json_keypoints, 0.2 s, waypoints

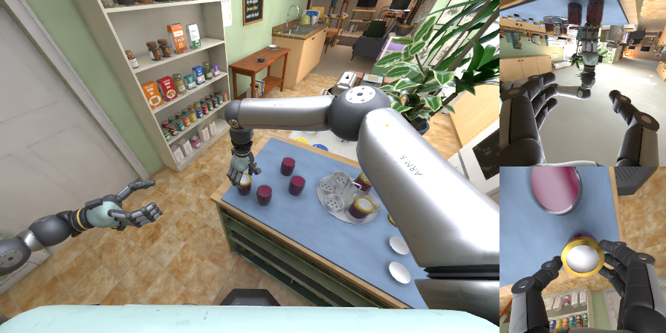R 568 33 989, -1 0 -100, -70 71 0, 61, tips 0 -40 145, 23 33 146, 0 39 146, -23 31 146. L 394 299 1117, 45 -89 -2, 90 45 1, 84, tips 0 52 145, 23 -49 147, 0 -50 147, -23 -49 147. Base. Camera 132 4 1544, 67 0 -74, 1 -100 0
{"right": {"points": [568.4, 33.6, 1108.7, 596.1, 4.4, 988.6, 538.9, 62.0, 988.8], "thumb": [0.0, -39.6, 144.9], "index": [23.0, 33.1, 146.3], "middle": [0.0, 39.3, 146.5], "ring": [-23.0, 31.2, 146.1]}, "left": {"points": [340.2, 406.1, 1119.0, 440.1, 321.9, 1116.9, 347.3, 275.6, 1116.2], "thumb": [0.0, 51.5, 145.0], "index": [23.0, -49.4, 146.8], "middle": [0.0, -49.9, 146.7], "ring": [-23.0, -49.4, 146.9]}, "base": [0.0, 0.0, 0.000]}

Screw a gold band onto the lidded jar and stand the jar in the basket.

{"right": {"points": [567.9, 31.3, 1104.8, 576.6, -1.2, 984.7, 557.0, 63.7, 984.8], "thumb": [0.0, -38.6, 144.9], "index": [23.0, 32.1, 146.3], "middle": [0.0, 38.3, 146.5], "ring": [-23.0, 30.1, 146.1]}, "left": {"points": [340.6, 405.9, 1118.8, 440.6, 321.6, 1116.5, 347.5, 275.3, 1115.9], "thumb": [0.0, 51.9, 145.0], "index": [23.0, -50.1, 146.7], "middle": [0.0, -50.2, 146.6], "ring": [-23.0, -49.8, 146.9]}, "base": [0.0, 0.1, 0.000]}
